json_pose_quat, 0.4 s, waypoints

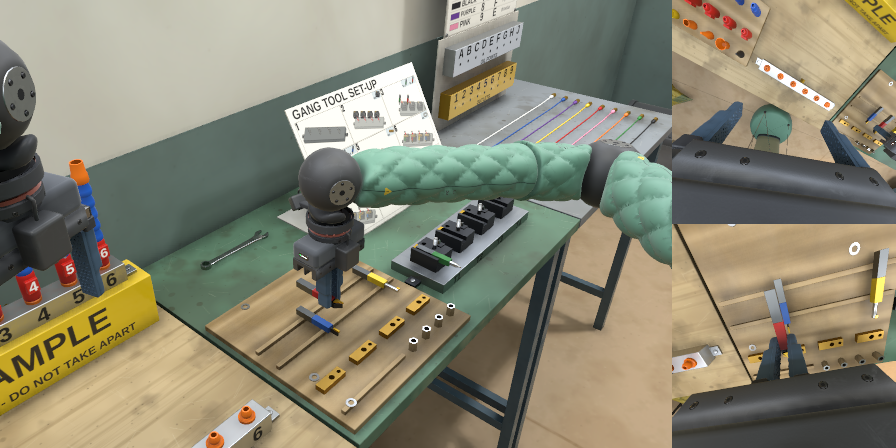R 650 -404 962, 1 0 -100, -30 -95 0, 11. L 743 5 1208, 0 0 -100, 0 -100 0, 110. Camera 350 268 1559, 33 -78 -53, -92 -40 0
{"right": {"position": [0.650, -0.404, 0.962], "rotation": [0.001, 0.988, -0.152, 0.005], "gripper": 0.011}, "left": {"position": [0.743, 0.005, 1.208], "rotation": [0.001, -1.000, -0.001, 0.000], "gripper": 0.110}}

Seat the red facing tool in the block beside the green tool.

{"right": {"position": [0.574, -0.553, 0.963], "rotation": [0.004, 0.988, -0.151, 0.017], "gripper": 0.007}, "left": {"position": [0.743, 0.006, 1.207], "rotation": [0.002, -1.000, -0.001, 0.001]}}
